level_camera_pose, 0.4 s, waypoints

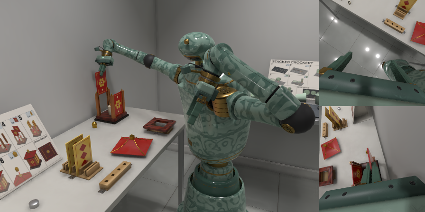R -384 351 1622, -26 80 -53, -90 0 44, 3. L 97 321 796, -42 90 -11, 7 15 99, 110. Base. Camera 649, -1 33 94, 100 2 0
R404588655474580447410500544003 L524580449458590489507515599110 B500500500

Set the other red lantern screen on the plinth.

R404609655474580446410500544000
